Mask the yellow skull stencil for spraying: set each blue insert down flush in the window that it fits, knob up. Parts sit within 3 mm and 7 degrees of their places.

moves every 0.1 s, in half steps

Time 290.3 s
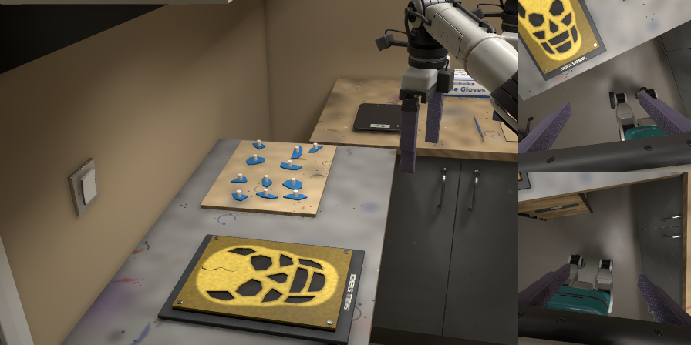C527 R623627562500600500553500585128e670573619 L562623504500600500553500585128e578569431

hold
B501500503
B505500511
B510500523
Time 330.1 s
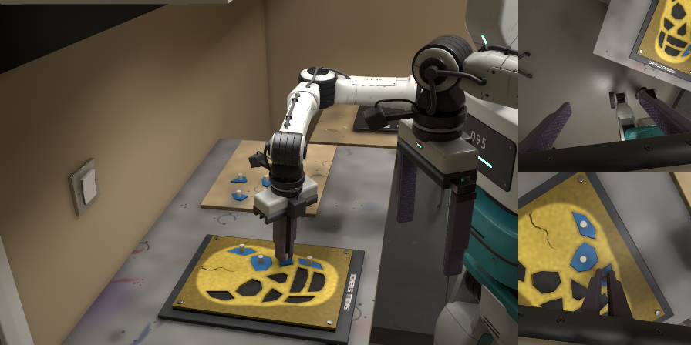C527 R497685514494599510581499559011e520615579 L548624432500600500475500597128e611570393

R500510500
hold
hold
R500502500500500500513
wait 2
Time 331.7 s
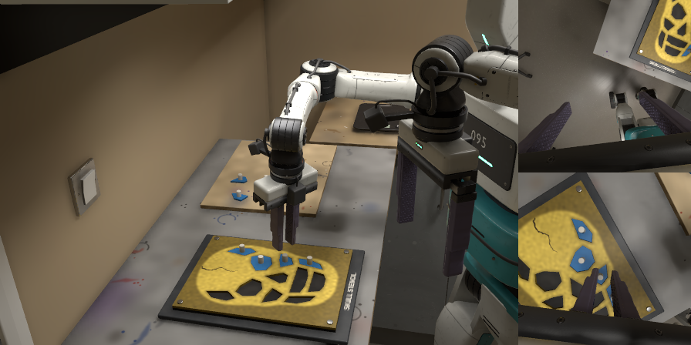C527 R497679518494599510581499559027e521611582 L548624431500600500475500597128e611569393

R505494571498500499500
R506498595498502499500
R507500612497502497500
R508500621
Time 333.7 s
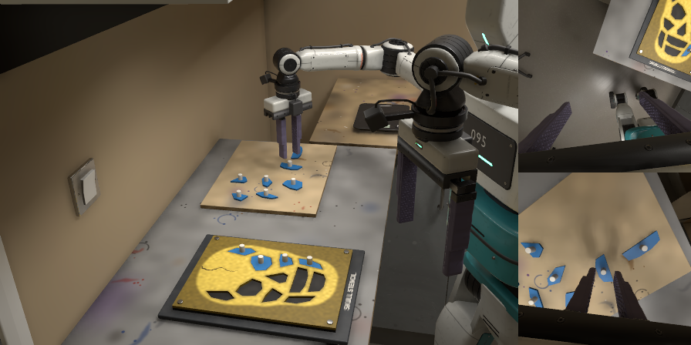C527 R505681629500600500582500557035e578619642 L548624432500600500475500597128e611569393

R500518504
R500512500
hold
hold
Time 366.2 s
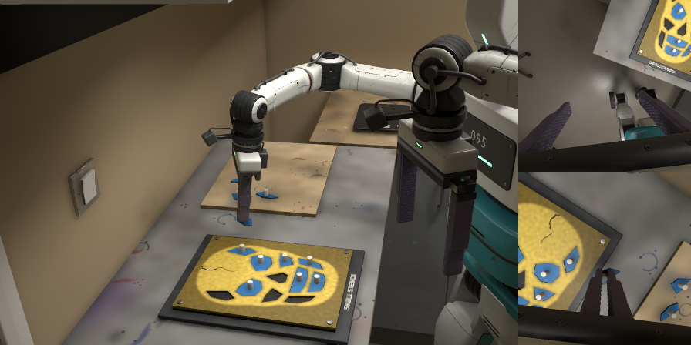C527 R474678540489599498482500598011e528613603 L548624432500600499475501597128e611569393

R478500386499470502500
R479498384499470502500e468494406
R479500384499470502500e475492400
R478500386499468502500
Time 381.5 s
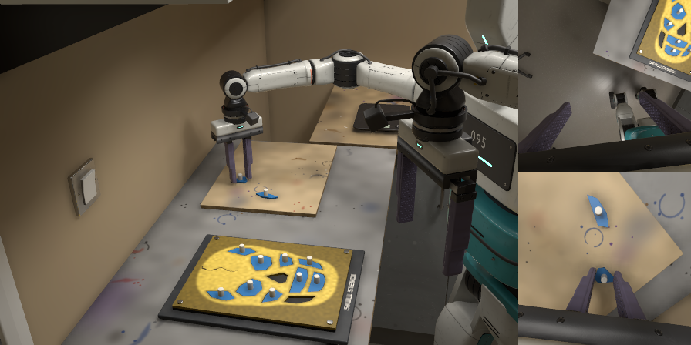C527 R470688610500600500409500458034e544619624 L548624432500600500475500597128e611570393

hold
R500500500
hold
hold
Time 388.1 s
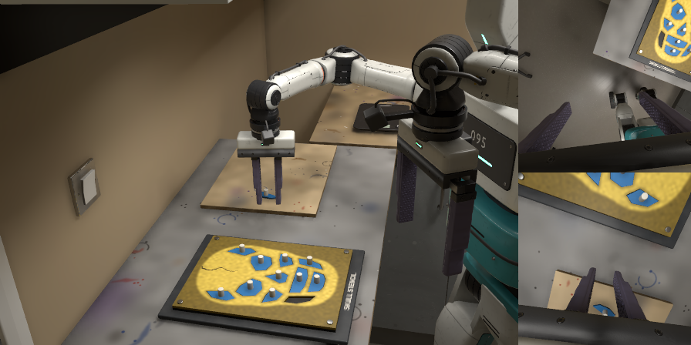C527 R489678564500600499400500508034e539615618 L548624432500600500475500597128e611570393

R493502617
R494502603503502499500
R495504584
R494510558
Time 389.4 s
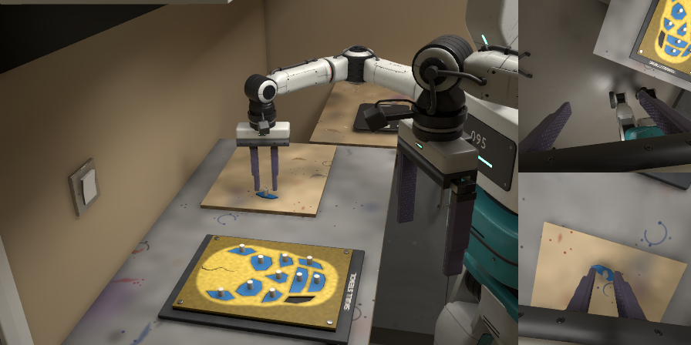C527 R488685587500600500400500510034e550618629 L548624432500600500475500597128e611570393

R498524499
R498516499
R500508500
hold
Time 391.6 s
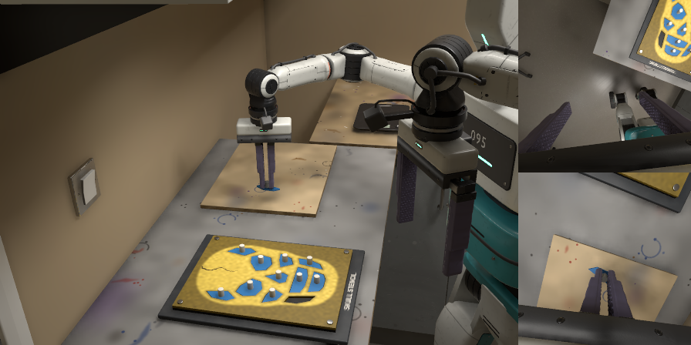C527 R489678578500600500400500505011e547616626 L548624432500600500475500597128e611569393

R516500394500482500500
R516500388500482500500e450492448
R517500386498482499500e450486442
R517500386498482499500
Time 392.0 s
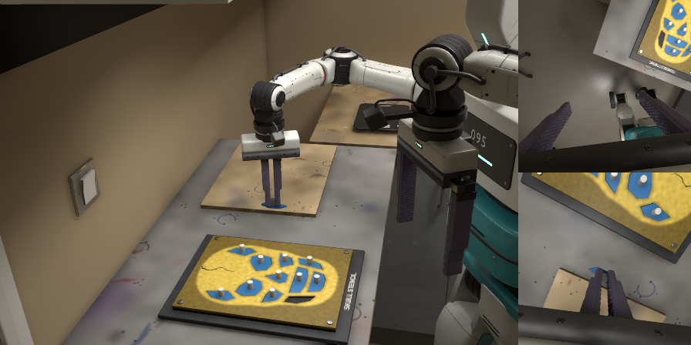C527 R492678554500600500400500491011e536614615 L548624432500600499475500597128e611569393

R516500388498482499500
R516500388498482499500
R516500388500482500500
R517500386499482502500
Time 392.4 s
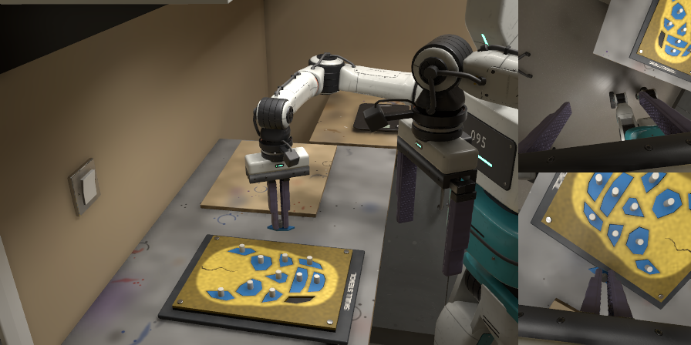C527 R495678533501600500402501479011e526614598 L548624432500600499475501597128e611569393

R516500388497482501500e469492410
R518500389497482501500
R516500388499482502500
R516500388500482500500
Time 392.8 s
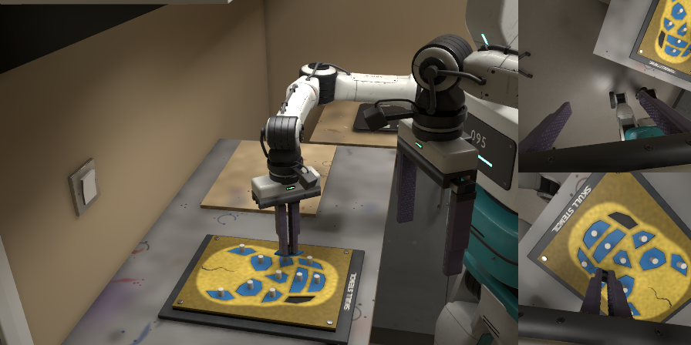C527 R500678505500600500407500464011e520613577 L548624432500600499475501597128e611569393

R515500390498482499500
R514502404497484501500e501496415
R511506423499488502500
R507512449499492502500
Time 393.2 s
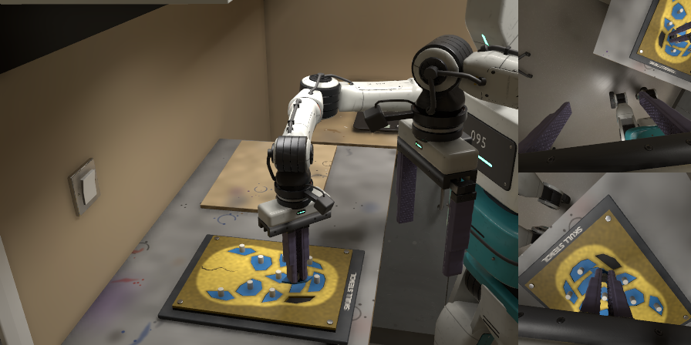C527 R503678484500600501411501454011e520613557 L548624432500600499475501597128e611569393

R505520470497496501500
R501524487497498501500
R499526497
R500518500
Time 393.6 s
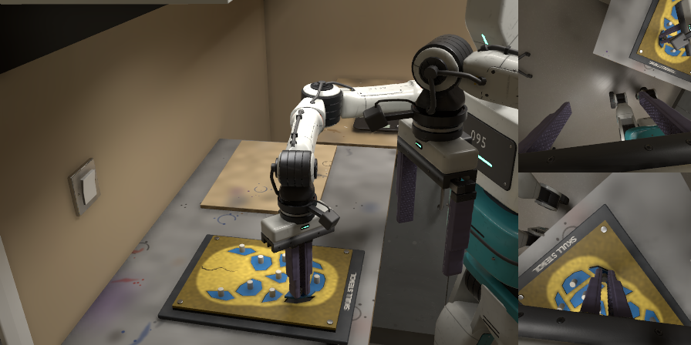C527 R503683480500600500412500452011e520616554 L548624432500600500475500597128e611569393

hold
hold
R497502501
R497506501
R500510500
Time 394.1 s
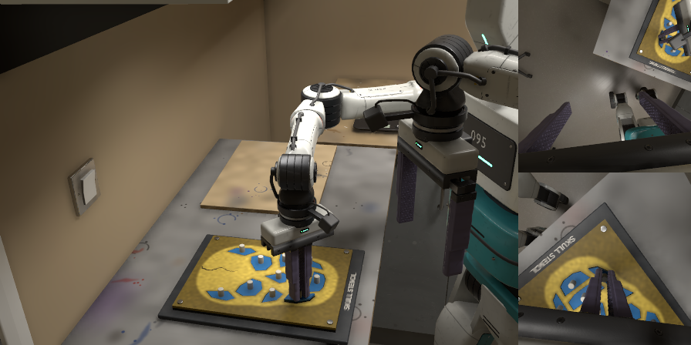C527 R503685480500600500412500452011e520616554 L548624432500600500475500597128e611569393

R500512500
hold
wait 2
R500500500500500500512
hold
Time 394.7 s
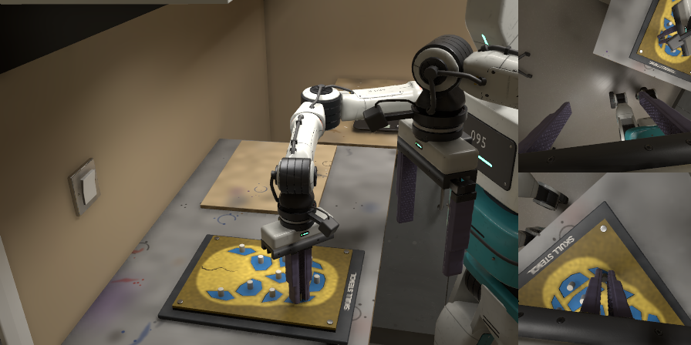C527 R503686480500600500412500452011e520617554 L548624432500600500475500597128e611570393

hold
hold
hold
hold
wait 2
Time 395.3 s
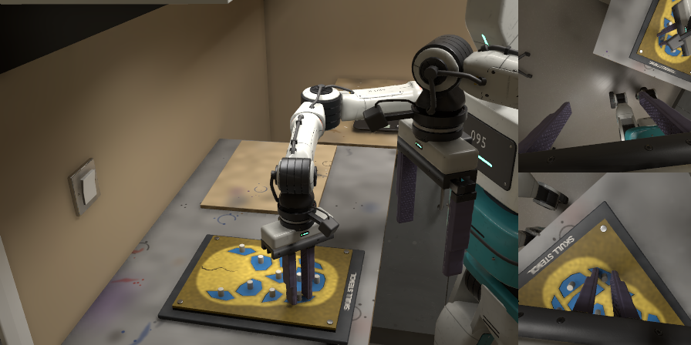C527 R503686480500600500412500452023e520617554 L548624432500600500475500597128e611569393

R500480500
R502456501
R510432502
R520416504500500500540e504450506
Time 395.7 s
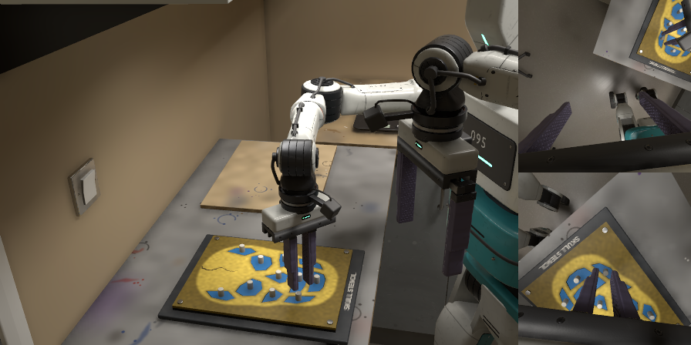C527 R505675481500600500412500452023e520613554 L548624432500600500475500597128e611569393

R531414508500500500540
R537422510500500500540
R535442509501500498540
R527462508501500498540
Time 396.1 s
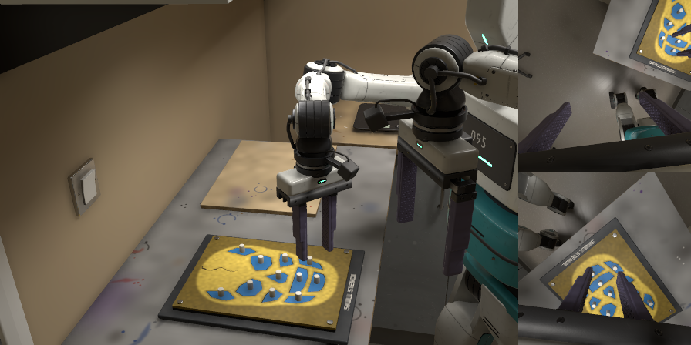C527 R512660483500600499412499452057e521604557 L548624432500600500475500597128e611570393

R516482504501500498540
R504494500500500500540
R500500500500500500540
R500502500500500500540
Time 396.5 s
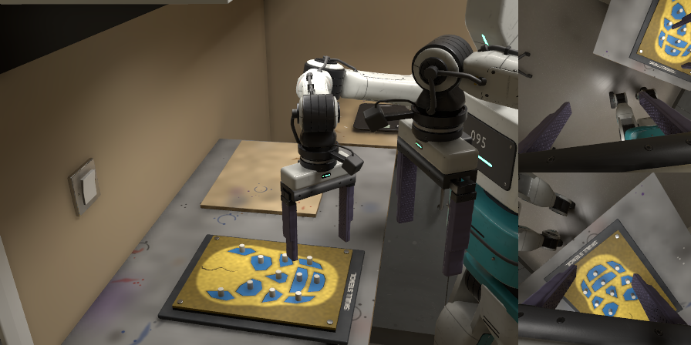C527 R513659483499600499412499452114e521603557 L548624432500600500475500597128e611570393

R500500500501500498524
hold
hold
hold
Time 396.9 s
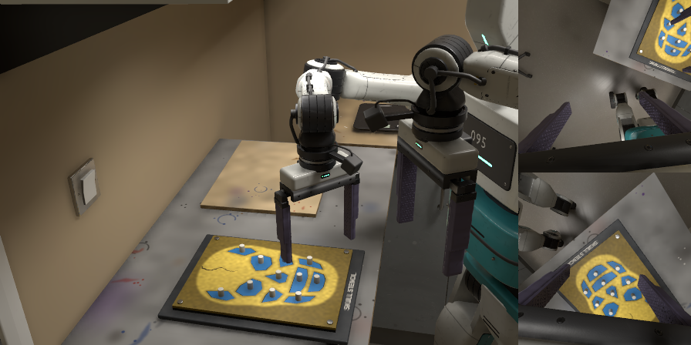C527 R513659483500600500412500452128e521603557 L548624432500600500475500597128e611570393

hold
hold
hold
hold
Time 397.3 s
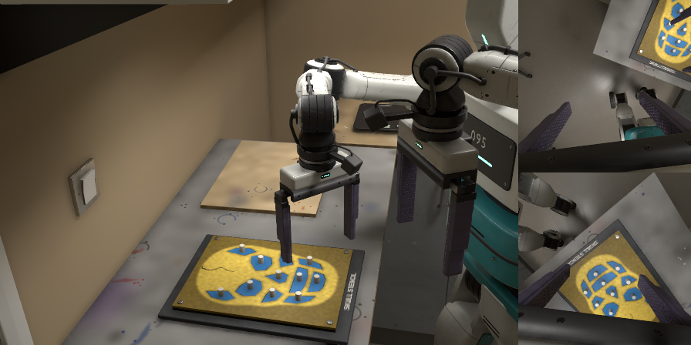C527 R513659483500600500412500452128e521603557 L548624432500600500475500597128e611570393

hold
hold
hold
hold
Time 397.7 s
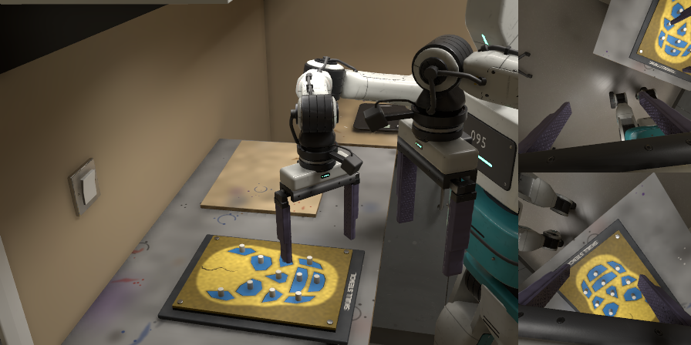C527 R513659483500600500412500452128e521603557 L548624432500600500475500597128e611570393

done
